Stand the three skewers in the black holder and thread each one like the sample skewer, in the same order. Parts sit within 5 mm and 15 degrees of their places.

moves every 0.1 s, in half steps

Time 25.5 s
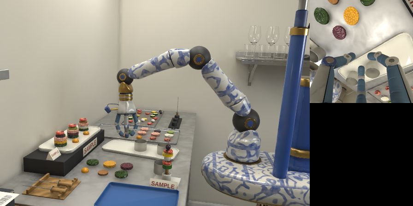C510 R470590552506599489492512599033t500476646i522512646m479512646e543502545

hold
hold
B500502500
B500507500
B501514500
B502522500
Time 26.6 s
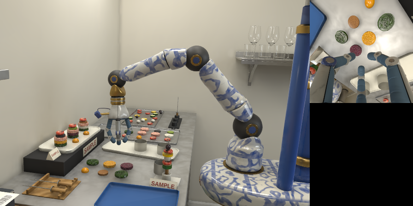C510 R464590526506599488493512599033t500476646i522512646m479512646e538502522

B503552501
B503553501
B504554500
B504552500
B503549500
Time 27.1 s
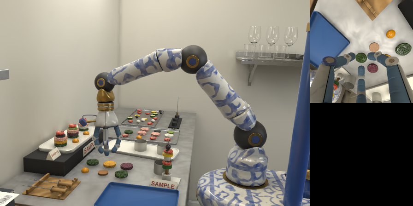C510 R457590497506599489492512599033t500476646i522512646m479512646e531502494

B503546500
B503542500
B502537500
B502530500
B501522500
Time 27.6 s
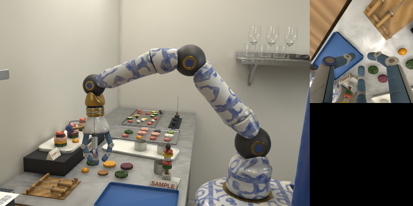C510 R452589478506599489492512599033t500476646i522512646m479512646e525502472

B501515500
B500507500
hold
hold
hold
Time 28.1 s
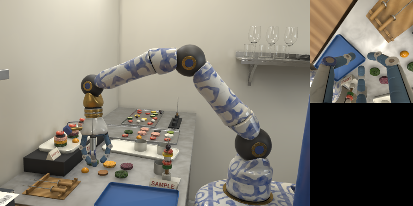C510 R452589475506599489492512599033t500476646i522512646m479512646e525502468

hold
hold
R477508506
R449518511
R430526516
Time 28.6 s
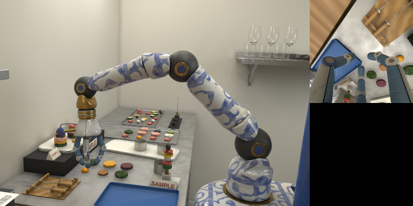C510 R444592477506599489492512599033t500476646i522512646m479512646e520507469

R424526517
R422530515
R425532513500502502500
R435526509
R454520506
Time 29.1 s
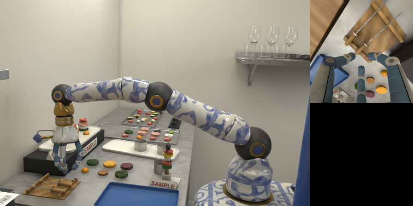C510 R425600480506599488493512599033t500476646i522512646m479512646e503532474

R477512502
hold
hold
hold
R490524498
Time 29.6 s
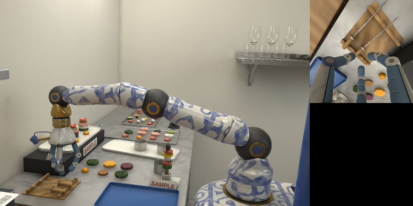C510 R423601480506599488493512599033t500476646i522512646m479512646e500538475

R483546495
R487552496
R495542495500500502500
R499524496
hold
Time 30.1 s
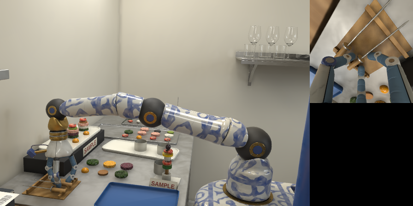C510 R421612479505599488493512599033t500476646i522512646m479512646e498546475

hold
Rt500502500i498499500m501499500
Rt500505500i496498500m503498500
hold
Rt500505500i496498500m504498500
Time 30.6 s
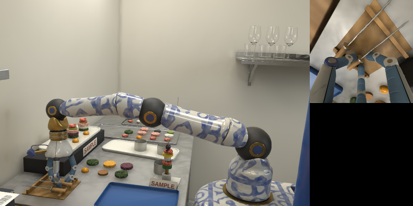C510 R421612479505599488493512599026t500480646i518511647m481510646e498545475

Rt500504500i496498500m504498500
Rt500504500i496497500
Ri496497500m504498500
Rt500499500i496497500
Ri495497500m504498501
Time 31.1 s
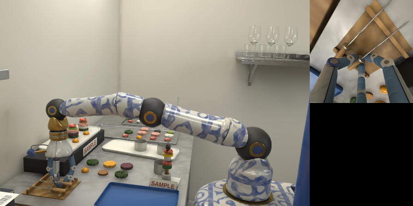C510 R421612479505599488493512599017t500482647i513508647m486508646e498545475

Ri495496499m504498500
Ri495496499m504498500
Ri495496500m505497500
Ri499499500
Rt500502499i498498498m501499499
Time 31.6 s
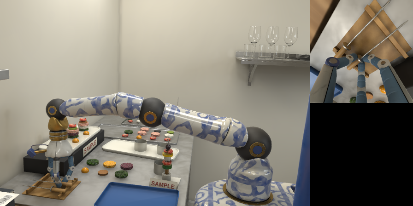C510 R421612479505599488493512599012t500480647i510506648m491506648e498545475

Rt500507497i492495495m506496496
Rt500512495i485491491m512493492
R502494500t500515493i483489489m515491490
R514466500
R526434505i486490490m513491491
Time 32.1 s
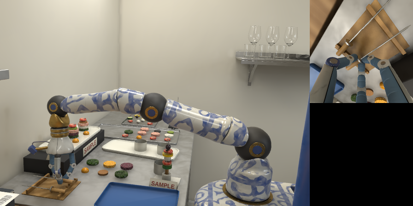C510 R422607479505599488493512599008t500482646i507505646m493505646e499541475

R543418520503502505500
R555422536506504511500t500513494i486489490
R566432554509504516500
R569448569511506518500
R570462577511506520500
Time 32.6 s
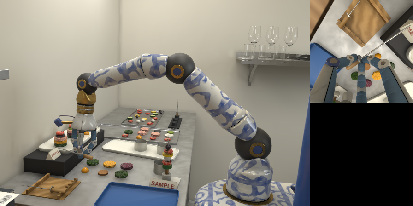C510 R438589493490599496496504600008t500482646i507505646m493505646e518509474

R569468581511506520500
R566476585513506519500
R561484590513506519500
R557492591511506520500
R555500593511506520500
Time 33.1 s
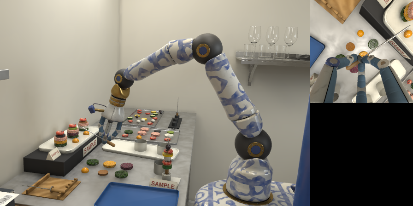C510 R454584518470595507502493600008t500482646i507505646m493505646e539493478

R550504594513506521500
R550506596513506521500i487488490
R550506598511506520500
R550506598511506520500
R550508596513506521500
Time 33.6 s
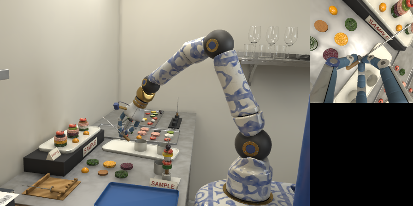C510 R468585546453586519510483598008t500482646i508505646m493505646e549490485

R548508596513506521500
R548508596513506521500m512490492
R548508596513506521500
R550508596511506520500
R550506598510504522500
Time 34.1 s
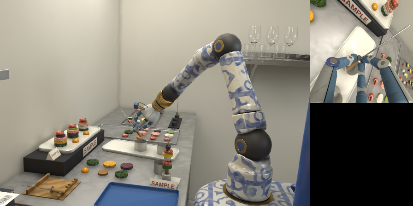C510 R481587573439573531520476595008t500482647i508505646m493504646e560491502

R550506598512504522500
R551504601512506522500i488488491
R549504600512506522500
R548506598512506522500
R549506600513506521500
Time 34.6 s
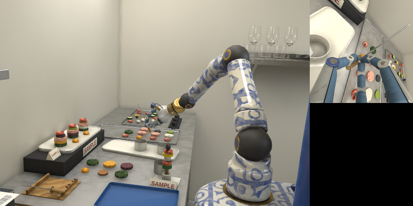C510 R494589600427555542531471591008t500482647i508504646m493504646e574500521

R549506600513506521500
R550508598512506522500
R548508598512506522500e533560557
R548508598512506522500t500515493i488488491m511491492e533566555
R548508596512508522500e529570552
